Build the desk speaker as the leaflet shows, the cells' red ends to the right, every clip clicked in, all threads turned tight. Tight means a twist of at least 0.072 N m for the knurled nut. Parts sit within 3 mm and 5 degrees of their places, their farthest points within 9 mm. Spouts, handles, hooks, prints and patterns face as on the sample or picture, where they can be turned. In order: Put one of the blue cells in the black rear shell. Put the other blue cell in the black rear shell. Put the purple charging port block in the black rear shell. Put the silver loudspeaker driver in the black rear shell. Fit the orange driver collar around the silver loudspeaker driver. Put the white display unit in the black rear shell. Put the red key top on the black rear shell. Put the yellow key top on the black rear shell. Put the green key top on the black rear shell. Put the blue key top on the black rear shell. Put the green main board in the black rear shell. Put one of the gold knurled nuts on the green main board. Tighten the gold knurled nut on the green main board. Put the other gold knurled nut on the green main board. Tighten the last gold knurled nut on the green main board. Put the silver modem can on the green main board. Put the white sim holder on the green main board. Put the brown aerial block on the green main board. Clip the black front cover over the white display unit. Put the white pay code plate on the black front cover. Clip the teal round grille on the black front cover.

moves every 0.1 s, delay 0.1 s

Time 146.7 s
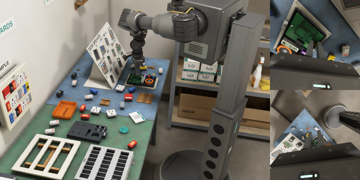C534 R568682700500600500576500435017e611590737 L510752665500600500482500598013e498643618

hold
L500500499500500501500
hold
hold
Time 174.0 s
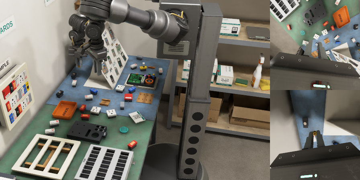C534 R419735654497600502600503507012e462629686 L463682550500600500446500584020e472581497

R502501443502464497500e499511448
R512503443502465497500e501509451
R521504446501466497500e503506460
R531504451501465496500e504505469
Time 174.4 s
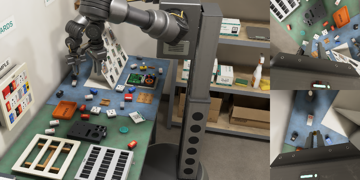C534 R422735632500600504585498553012e461633666 L463682550500600500446500584020e472581497

R539504457500465496500
R547502466500465496500
R552501476500466496500
R556499489500468495500
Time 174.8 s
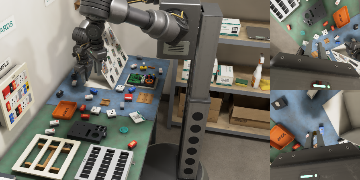C534 R438737616502600505550494586012e462633657 L463682549500600500446500584020e472581497

R559500501499471495500
R558499512499474496500e497489516
R557500519499476496500
R555500524499478497500
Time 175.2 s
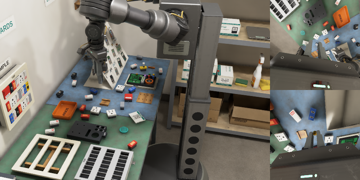C534 R460737617505600506513493599012e461629660 L463682550500600500446500584020e472581497

R554500526499479497500
R553500528500479496500
R552501531500479496500e500512521
R550503532499479496500e501517522
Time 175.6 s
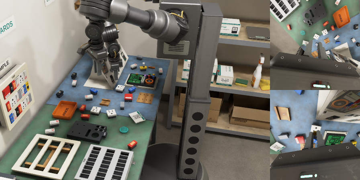C534 R484737629508599508479494598012e461630668 L463682550500600500446500584020e472581497

R549505533499479497500
R545511532499478497500e503525517
R540517528499478496500e507537519
R528521519499481497500e509542521
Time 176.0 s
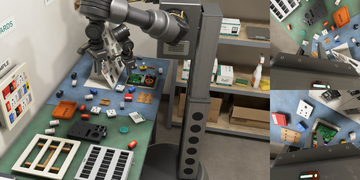C534 R500740640509599508454497589012e461636674 L463682550500600500446500584020e472581497

R515521511499486498500e510536517
R506516505499491499500e508524510
R502510502500496499500
hold
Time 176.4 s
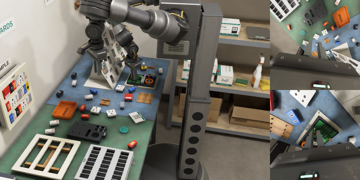C534 R506747645511599508439500580012e465650681 L463682550500600500446500584020e472581497

R500501499500500500500
hold
hold
hold
R500505500
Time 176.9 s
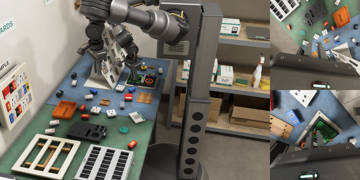C534 R506748644511599509439500579012e465651681 L463682550500600500446500584020e472581497

R500510500
R500512501
R500509501
R500506500
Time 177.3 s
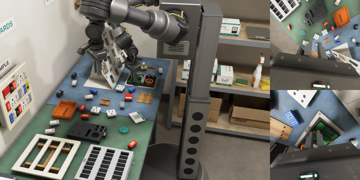C534 R506751645511599509439500579012e466653682 L463682550500600500446500584020e472581497

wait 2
R500501500500500500510
R500500500500496500508
R500500500497478499500
R500500500494458498500e504507508
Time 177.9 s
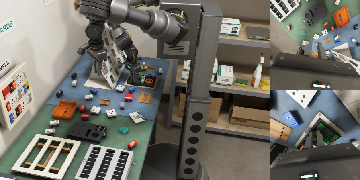C534 R506752644511599509438500578014e466654682 L463682550500600500446500584020e472581497

R499500500493446498500
R500500500493443499500
R499500500493442500500
R499500500494442500500e502503505
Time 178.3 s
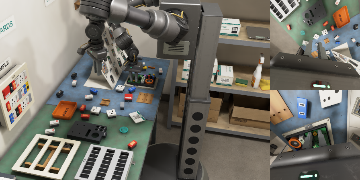C534 R506752644508599506403506524020e467655684 L463682550500600500446500584020e472581497

R499500500495442500500e504507508
R500500499495442500500
R500500500496442501500
R500500500496443501500
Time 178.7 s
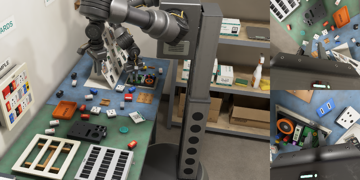C534 R505752644504600504415506448020e468657686 L463682550500600500446500584020e472581497

R500500500497442502500
R501501499497446502500
R501500499498464501500
R500500500499484500480
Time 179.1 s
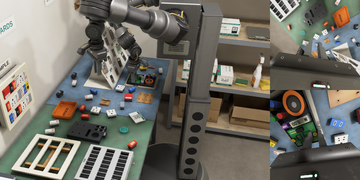C534 R505752644500600501475501403020e468656686 L463682550500600500446500584020e472581497

hold
hold
hold
hold
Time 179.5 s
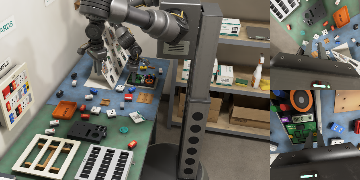C534 R505752644500600500489500401013e468656686 L463682550500600500446500584020e472581497

hold
hold
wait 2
R501501500
hold
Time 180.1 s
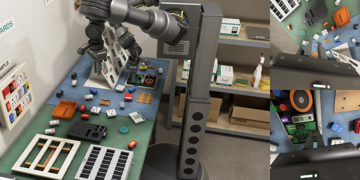C534 R505752644500600500489500401012e468656687 L463682550500600500446500584020e472581497

hold
R501501500500523500500
R501501500501546500500e506513506
R501501500500559500500
R501501500500561500500
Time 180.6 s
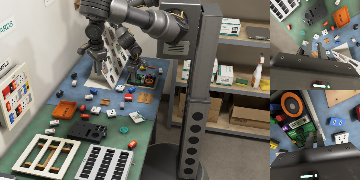C534 R505752644500600500452500412012e468658688 L463682550500600500446500584020e472581497

R501501500500561500500
R500501500500562500500e501501500
R500501500500561500500
R500501500500561500500
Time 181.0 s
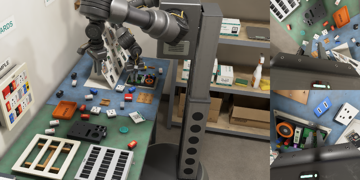C534 R505752644500600500401500485012e470661689 L463682550500600500446500584020e472581497

R500501500500562500500e502504502
R500501500500561500500
R500501500500561500500
R500501500500562500500
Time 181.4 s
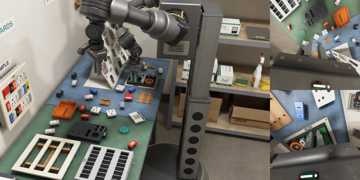C534 R505752644500600500416500554012e470662690 L463682550500600500446500584020e472581497

R500501500500562500500
R500501500500562500500e502503503
R500501500500562500500e500500501
R500501500500562500500e499498500
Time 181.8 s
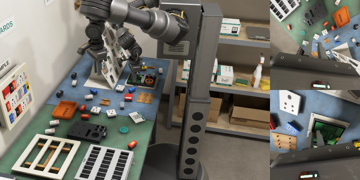C534 R505752644500600500484500599012e472664691 L463682550500600500446500584020e472581497

R500501500500561500500
R500501500499561500500
R500501500499561500500e498496498
R500501500500562500500
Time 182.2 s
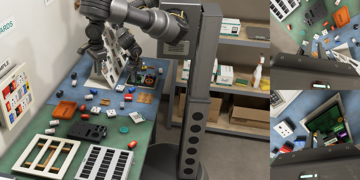C534 R505752644500600500562500578012e472664691 L463682550500600500446500584020e472581497

R500501500500561500500e498497497
R500501500500561500500
R500501500500560500500
R500501500500561500500
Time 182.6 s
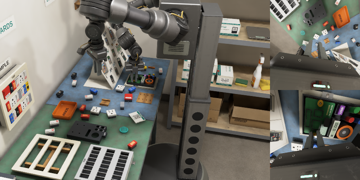C534 R505752644500600500600500497012e471663691 L463682550500600500446500584020e472581497

R500501500500561500500e502504503
R500501500500557500500e496494496
R500501500500538500500
R500501500500517500500
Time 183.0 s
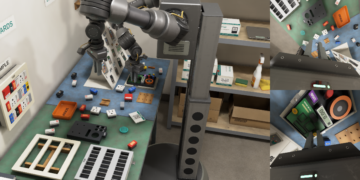C534 R505752644500600500576500435012e471663690 L463682550500600500446500584020e472581497

Re498498499
hold
hold
hold
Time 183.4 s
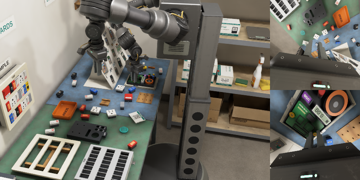C534 R505752644500600500570501429012e470661689 L463682550500600500446500584020e472581497

R501501500500500500510
R501501500500499500507
hold
R500500500
R500499500500487500500
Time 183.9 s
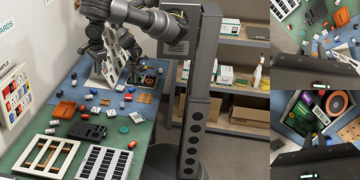C534 R505753644500600501571501429019e470662689 L463682550500600500446500584020e472581497

R500499500500463500500
R500500500500443500500
R500500500500436500500e497495498
R500500500500435500500
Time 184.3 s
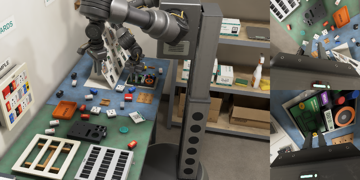C534 R505752644500600500597500475019e470661689 L463682550500600500446500584020e472581497

R500500500500434500500
R500500500500434500500e496493496
R500500501500434500500
R500500500500434500500
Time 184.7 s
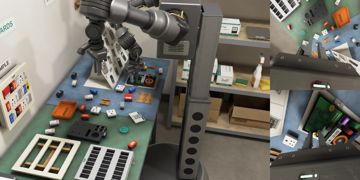C534 R505752644500600500580500560019e469659688 L463682550500600500446500584020e472581497

R500500500500434500500
R500500500500434500500e502503502
R500500500500434500500
R500500500500434500500
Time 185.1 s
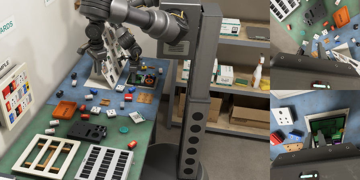C534 R505752644500600500503500600019e468658687 L463682550500600500446500584020e472581497

R500500500500434500500
R500500500500434500500
R500500500500434500500e502504503
R500500500500434500500
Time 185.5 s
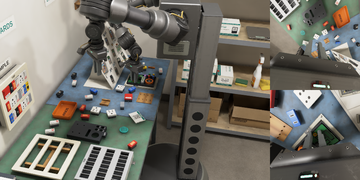C534 R505752644500600500424500565019e468658687 L463682550500600500446500584020e472581497

R501500501500434500500
R500500500500434500500
R500500500500434500500
R500500500500434500500
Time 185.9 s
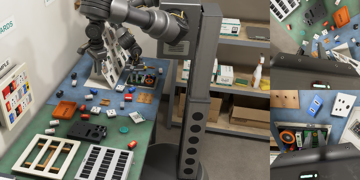C534 R505752644500600501402500481019e468658687 L463682550500600500446500584020e472581497

R500499500500434500500e502504506
R500500500500447500481
R501500501500472500500
R501500500500491500500
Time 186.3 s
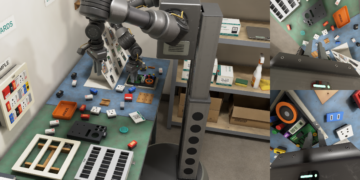C534 R505752644500600501444500417014e469659687 L463682550500600500446500584020e472581497

hold
R500500500500514500500
R500500500500538500500
R500500500500557500500
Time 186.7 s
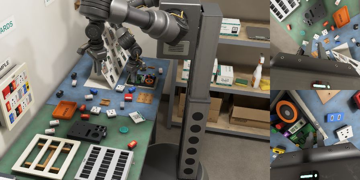C534 R505752644500600501430500429013e469660688 L463682550500600500446500584020e472581497

R500500500499564500500
R500500500499565500500
R500500500500566500500
R500500500500566500500e502503502
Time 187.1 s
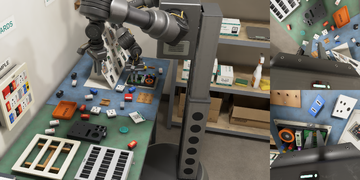C534 R505752644500600500400500498013e470661690 L463682550500600500446500584020e472581497

R500500500500566500500
R500500500500566500500
R500500500500566500500
R500500500500566500500e499498499
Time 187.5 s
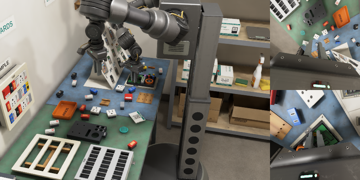C534 R505752644500600500436500577013e471663691 L463682550500600500446500584020e472581497

R500500500500566500500e495493495
R500500500500565500500
R500500500500565500500
R500500500500566500500e502503502
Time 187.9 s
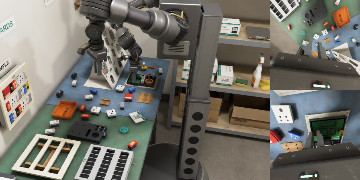C534 R505752644500600500519500598013e471662690 L463682550500600500446500584020e472581497

R500500500500567500500
R500500500500566500500e501501501
R500500500500566500500e497495496
R500500500500566500500
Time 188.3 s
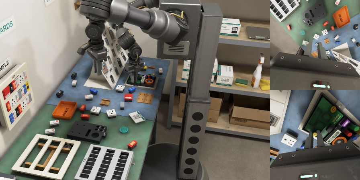C534 R505752644500600500589500546013e472664691 L463682550500600500446500584020e472581497

R500500500500566500500e500499499
R500500500500566500500
R500500500500566500500
R500500500500553500500
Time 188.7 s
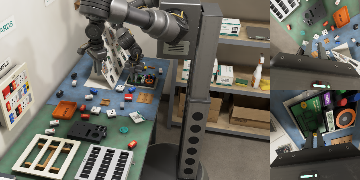C534 R505753644500600500591500459013e471663691 L463682550500600500446500584020e472581497

R500500500500529500500
hold
hold
hold
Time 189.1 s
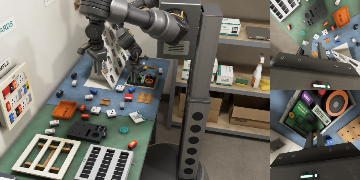C534 R505753644500600500570500429013e472664692 L463682550500600500446500584020e472581497

R500500500500500500510
R500500500500500500506
hold
hold
R501500500500486500500
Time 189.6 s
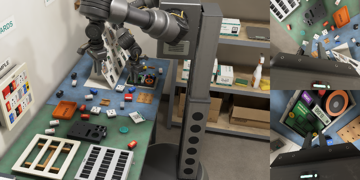C534 R505753644500600500570500429023e472664692 L463682550500600500446500584020e472581497

R501500500500463500500e496495496
R500499500500443500500
R500499500500435500500
R500500500500434500500
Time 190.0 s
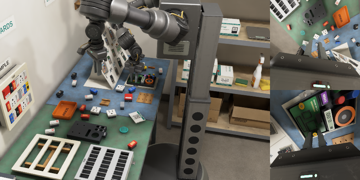C534 R505752644500600500597500475019e471663691 L463682550500600500446500584020e472581497

R500500501500434500500e497494496
R500500501500434500500
R500500500500434500500
R501500500500435500500
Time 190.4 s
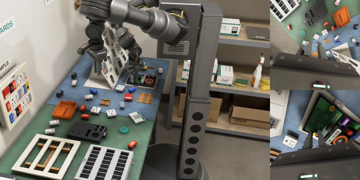C534 R505752644500600500580500560019e470661690 L463682550500600500446500584020e472581497

R500500500500434500500e496494495
R500500500500434500500
R500500500500434500500
R501500500500435500500
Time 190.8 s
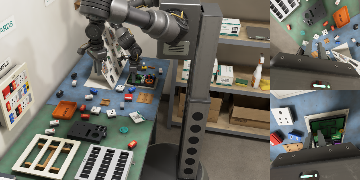C534 R505753644500600500503500600019e469659688 L463682550500600500446500584020e472581497

R500500500500434500500
R500500500500434500500e502502502
R500500500500434500500
R501500500500435500500
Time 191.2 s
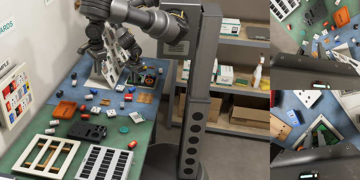C534 R505753644500600501424500565019e469659687 L463682550500600500446500584020e472581497

R500500500500434500500
R500499500500434500500
R500499500500434500500
R500500500500434500500e502504505
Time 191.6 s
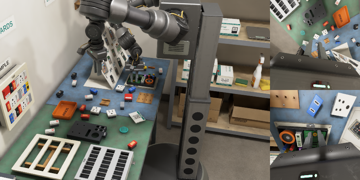C534 R505752644500600500402500481019e468658687 L463682550500600500446500584020e472581497

R500500500500434500500
R500500501500448500481
R500500500500471500500
hold
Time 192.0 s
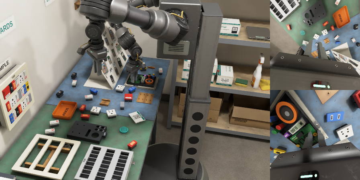C534 R505752644500600500444500417019e469659688 L463682550500600500446500584020e472581497

hold
hold
hold
R501500500500513500500
R501500500500537500500
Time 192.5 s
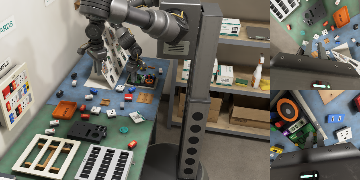C534 R505752644500600500446500416012e469659687 L463682550500600500446500584020e472581497

R500500500500556500500
R500500500500565500500
R500500500500566500500
R500500500499566500500e503504505
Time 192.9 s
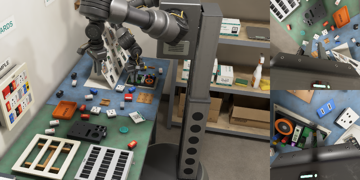C534 R505752644500600501406500465012e470660689 L463682550500600500446500584020e472581497

R500500500499566500500
R500500500500566500500
R500500500500565500500
R500500500500566500500
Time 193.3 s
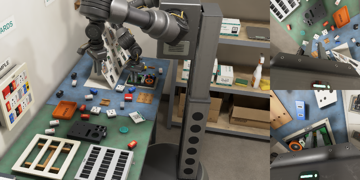C534 R505753644500600500414500551012e471662690 L463682550500600500446500584020e472581497

R500500500500566500500e502503503
R500500500500566500500e499498499
R500500500500566500500e496493495
R500500500500566500500
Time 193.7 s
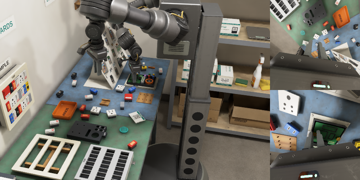C534 R505753644500600500487500599012e472663691 L463682550500600500446500584020e472581497

R500500500500565500500
R500500500500565500500e502503502
R500500500500566500500
R500500500500566500500e499499500
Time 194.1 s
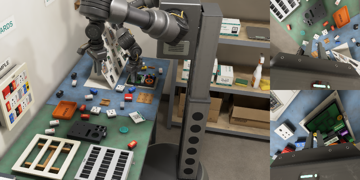C534 R505753644500600500569500573012e472663691 L463682550500600500446500584020e472581497

R500500500500566500500e496495496
R500500500500567500500
R500500500500567500500e500500500
R500500500500566500500
